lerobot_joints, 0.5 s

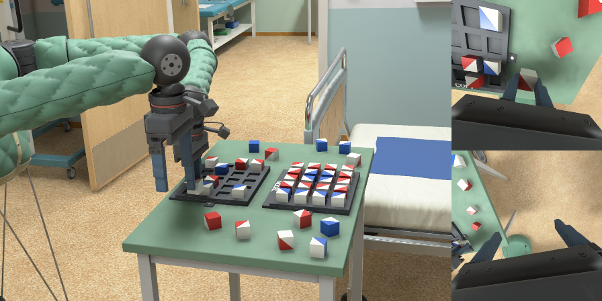R joints 101 52 -89 90 -83 99 -142, 847 -373 270, 0 0 -100, 0 -100 0, 110. L joints 91 29 -94 104 89 -86 73, 734 -5 83, 0 0 -100, -5 -100 0, 31. Torso joints 538. Camera 1277 -1334 695, -30 89 -35, 95 30 -5
{"right_j1.pos": 101.3, "right_j2.pos": 51.9, "right_j3.pos": -89.2, "right_j4.pos": 89.5, "right_j5.pos": -83.5, "right_j6.pos": 99.4, "right_j7.pos": -141.8, "right_grip.pos": 100, "left_j1.pos": 90.8, "left_j2.pos": 28.8, "left_j3.pos": -94.0, "left_j4.pos": 104.4, "left_j5.pos": 89.1, "left_j6.pos": -85.8, "left_j7.pos": 72.7, "left_grip.pos": 28, "t1.pos": 537.6}

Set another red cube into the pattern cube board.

{"right_j1.pos": 101.2, "right_j2.pos": 52.0, "right_j3.pos": -89.2, "right_j4.pos": 89.5, "right_j5.pos": -83.5, "right_j6.pos": 99.4, "right_j7.pos": -141.9, "right_grip.pos": 100, "left_j1.pos": 90.9, "left_j2.pos": 37.4, "left_j3.pos": -95.1, "left_j4.pos": 103.3, "left_j5.pos": 89.2, "left_j6.pos": -85.2, "left_j7.pos": 65.4, "left_grip.pos": 19, "t1.pos": 537.7}
